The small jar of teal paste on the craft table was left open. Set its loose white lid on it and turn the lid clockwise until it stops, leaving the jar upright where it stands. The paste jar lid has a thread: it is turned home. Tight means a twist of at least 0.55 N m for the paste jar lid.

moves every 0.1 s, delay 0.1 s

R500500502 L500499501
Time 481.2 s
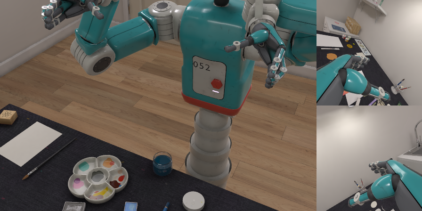C538 R467554375525515404405487473063t510492581i514569582m503570583r492570580l481569568e461600429 L534566360428515432431480569063t510508581i514431582m503430583r492430580l481431568e594568387

hold
R500499501r500493501l500499501
Ri501500500m501500500r500472496l501484505 L501500502
Ri502500500r501460481l504464497
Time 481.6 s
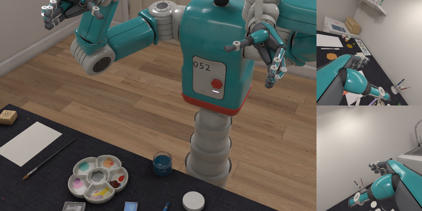C538 R467554375525515404405487473063t510492581i514569582m503570583r492566581l481568568e461599429 L534566360428515432431480569063t510508581i514431582m503430583r492430580l481431568e594568387

Rm501500500r502466465l505459479
Rm501500500r502483468l503474470
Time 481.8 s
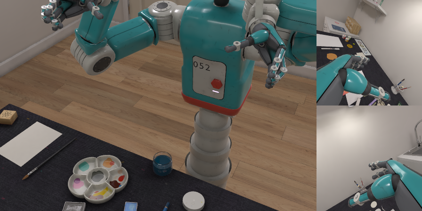C538 R467554375525515404405487473063t510492581i515569582m503570583r492535570l484542570e461599429 L534566360428515432431480569063t510508581i514431582m503430583r492430580l481431568e595568387

Rr501497481l501492475
Rr500500494l500500490
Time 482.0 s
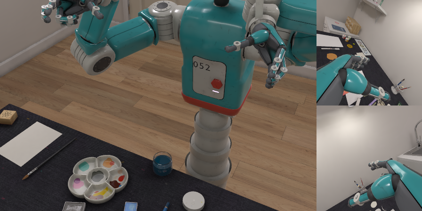C538 R467554375525515404405487473063t510492581i516569582m504570583r494526547l486525547e461599429 L534566360428515432431480569063t510508581i514431582m503430583r492430580l481431568e595568387

R501500502
R502505504l500500499 L499503502500501498500
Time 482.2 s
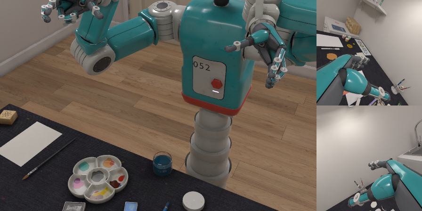C538 R467554375525515404405487473063t510492581i516569582m504570583r494527544l486525542e461599429 L534566360428515432431480569063t510508581i514431582m503430583r492430580l481431568e595568387

R504513506501498500500 L498508502501503495500
R505522509502497500500 L495513501502506491500
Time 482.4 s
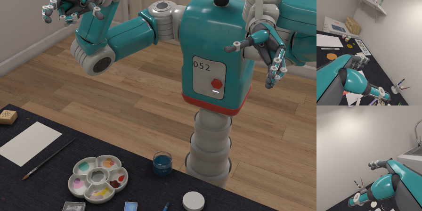C538 R468556375525515405405487472063t510492581i516569582m504570583r493526544l486525541e461602430 L533567360427516433431481570063t510508581i514431582m503430583r492430580l481431568e595569387

R506529512503496501500l500500499 L493517499502508488500
R506535512503496501500 L490520497502509486500
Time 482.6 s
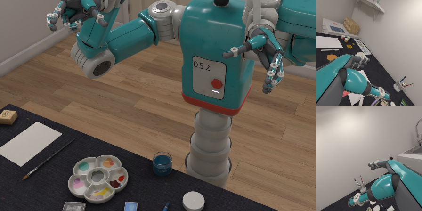C538 R469559377527517405405487470063t510492581i516569582m504570583r493526544l486525541e461604431 L533570360426521436433483572063t510508581i514431582m503430583r492430580l481431568e595569387

R505539511504495500500 L488521496503510485500
R501542509504495500500l501500499 L487522496503510484500
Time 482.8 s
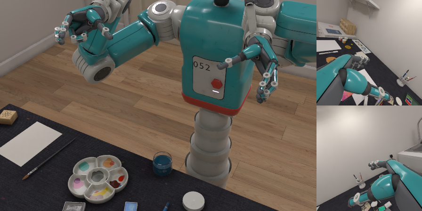C538 R470567379530519406406487467063t510492581i516569582m504570583r493526544l486525540e460610434 L530574359425530441436489576063t510508581i514431582m503430583r492430580l481431568e595571386

R498543506504495501500 L488525498503510484500
R496543504504495501500e501528532 L489527500503510484500
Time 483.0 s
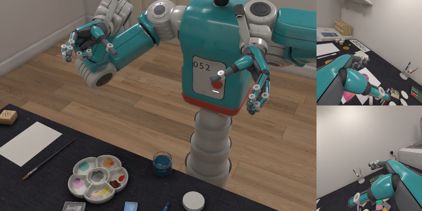C538 R470579381534522409408488463063t510492581i516569582m504570583r493526544l486525540e460621443 L527581358425543450443496582063t510508581i514431582m503430583r492430580l481431568e593572384

R494543503504495501500e503524534 L491528501503511484500
R494543504504495500500 L492529502502511484500
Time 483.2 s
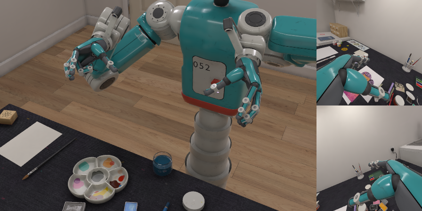C538 R470586382537525410409489460063t510492581i516569582m504570583r493526544l486525540e460624446 L525586358426550455447499585063t510508581i514431582m503430583r492430580l481431568e592573383

R495543505504496500500 L492531503502510484500
R497543506504496501500 L492532505503510484500
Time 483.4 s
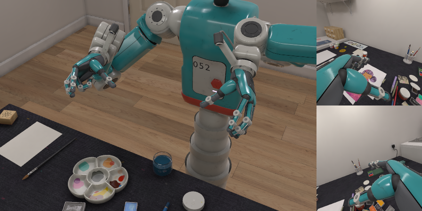C538 R468597382541528413411490455063t510492581i516569582m504570583r493526544l486525539e462631457 L523594358431562463456505590063t510508581i514431582m503430583r492430580l481431568e590575381

R499543509503496501500 L493533506503510484500e489502495
R502543512503497500500 L495533507503510484500
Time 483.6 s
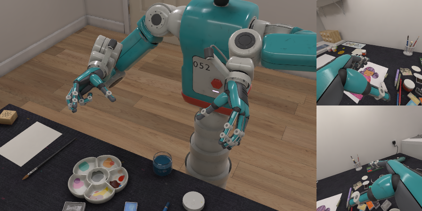C538 R468605383542530415412491453063t510492581i516569582m504570583r493526544l486525539e463633461 L522600359434568468462507592063t510508581i514431582m503430583r492430580l481431568e589575381

R504542514503497500500 L497533509503510484500
R507540515503497500500 L498533511503510484500
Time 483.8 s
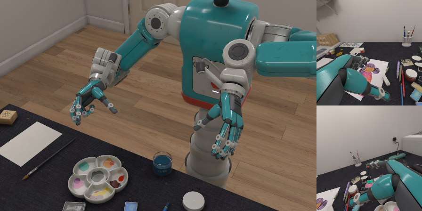C538 R468616386545532417414492450063t510492581i516569582m504570583r493526544l486525539e468637471 L520609361443578476472509596063t510508581i514431582m503430583r492430580l481431568e586576379

R509540517503497501500 L499534512503510484500
R511539519503497501500 L500533512503510484500
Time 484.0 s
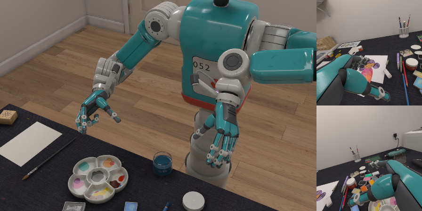C538 R469623389546534418415492449063t510492581i516569582m504570583r493526544l486525539e470637475 L520615363449584480478510597063t510508581i514431582m503430583r492430580l481431568e585577379

R514537520503496500500 L501532513503510484500
R516535520503496500500 L501532513503510484500
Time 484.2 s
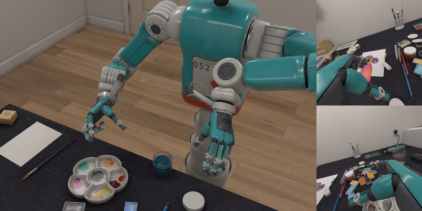C538 R472633394548536420416493446063t510492581i516569582m504570583r493526544l486525539e475638484 L520624366461591487489509599063t510508581i514431582m503430583r492430580l481431568e580579377

R518534521503496500500 L501532512503510484500
R523529522503496500500 L501531511503510484500
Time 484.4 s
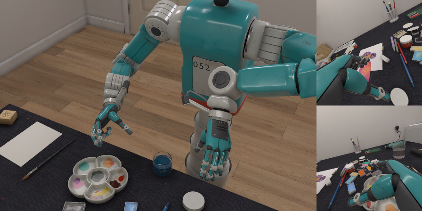C538 R476641398551538422418494443063t510492581i516569582m504570583r493526544l486525539e479637489 L521631369471595492498508600063t510508581i514431582m503430583r492430580l481431568e576581375

R528521524503496501500 L501531510503511484500e479506497
R530515522503497501500 L500529508503510485500
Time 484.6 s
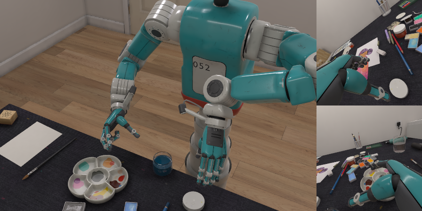C538 R481647403553539425419495441063t510492581i516569582m504570583r493526544l486525539e483636494 L521638371482598496506505600063t510508581i514431582m503430583r492430580l481431568e572583375

R530512519503497500500 L499527507502509486500
R527510513 L499525505502506490500
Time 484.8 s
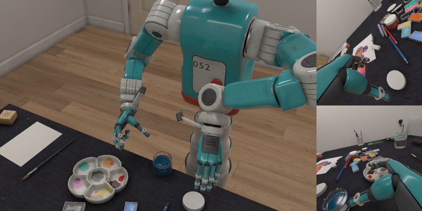C538 R486649406554541426420496440063t510492581i516569582m504570583r493526544l486525539e486636496 L521643372491600498512503599063t510508581i514431582m503430583r492430580l481431568e570583375

R522510507 L499524503
R514507502500499501500 L500518502
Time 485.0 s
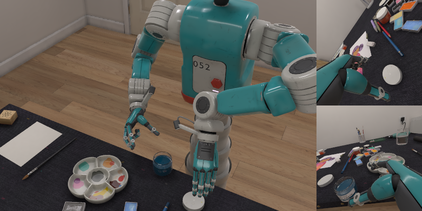C538 R493652410555542428421497438063t510492581i516569582m504570583r493526544l486525539e492636499 L521650374500600500518500598063t510508581i514431582m503430583r492430580l481431568e565588374

R506503501 L500508502
L500501501499500500500
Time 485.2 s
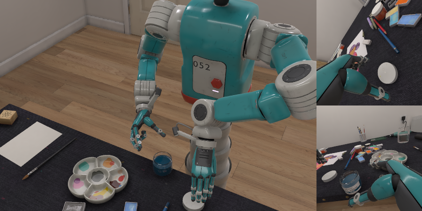C538 R495654410555542428422496438063t510492581i516569582m504570583r493526544l486525539e493636499 L521654374500600500518500598063t510508581i514431582m503430583r492430580l481431568e564589374

hold
L501499501500500500500
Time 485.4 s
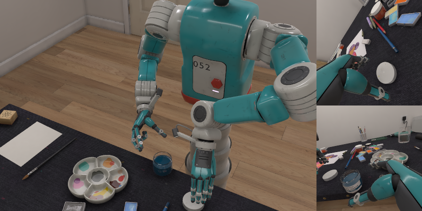C538 R495654410555542428422496438063t510492581i516569582m504570583r493526544l486525539e493636499 L521654374500600500518500598063t510508581i514431582m503430583r492430580l481431568e564589374

hold
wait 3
R501503496 L499503499
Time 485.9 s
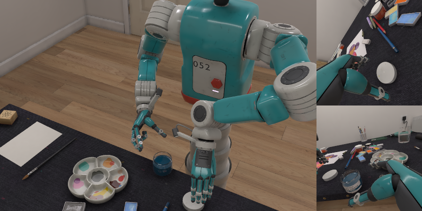C538 R495654410555542428422496438063t510492581i516569582m504570583r493526544l486525539e493636499 L521654374500600500518500598063t510508581i514431582m503430583r492430580l481431568e564589374

R502508491 L497507497
R505510488 L497510497
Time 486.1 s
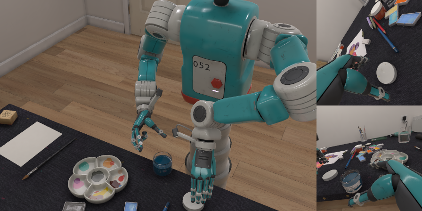C538 R495655409555542428422496438063t510492581i516569582m504570583r493526544l486525539e493637497 L520655373500600500518500598063t510508581i514431582m503430583r492430580l481431568e563590374

R508510486 L498512498
R509509486 L499513499
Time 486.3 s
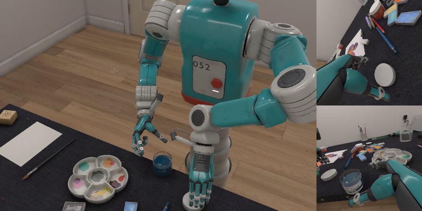C538 R496657406555542428422496438063t510492581i516569582m504570583r493526544l486525539e495640494 L519657373500600500518500598063t510508581i514431582m503430583r492430580l481431568e562592374

R510509486 L500513500
R509508488 L500512501
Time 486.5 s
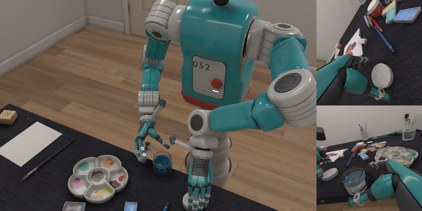C538 R498659402555542428422496438063t510492581i516569582m504570583r493526544l486525539e497642491 L519660372500600500518500598063t510508581i514431582m503430583r492430580l481431568e562594374

R508506491 L500509501
R506503494 L501506501
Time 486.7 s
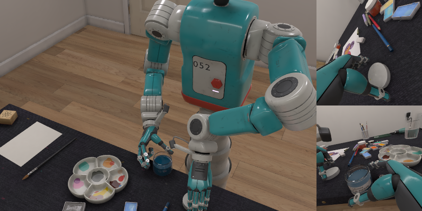C538 R500661400555542428422496438063t510492581i516569582m504570583r493526544l486525539e498643490 L519662372500600500518500598063t510508581i514431582m503430583r492430580l481431568e561595374

R504501497 L501504501
R502501499
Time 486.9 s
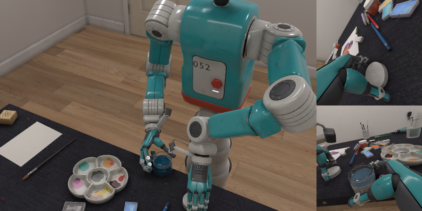C538 R501662399555542428422496438063t510492581i516569582m504570583r493526544l486525539e499644488 L519664372500600500518500598063t510508581i514431582m503430583r492430580l481431568e561596374

hold
hold
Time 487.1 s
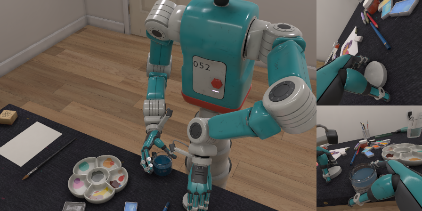C538 R501662398555542428422496438063t510492581i516569582m504570583r493526544l486525539e500644488 L519664372500600500518500598063t510508581i514431582m503430583r492430580l481431568e561597374

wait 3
L501499501
hold
hold
Rt500507501i500495501m500494500 Lt500495501i500504501m500506500r500506500l500504502
Rt500514501i500486501m500488500 Lt500488501i500512501m500512500r500512500l500509504
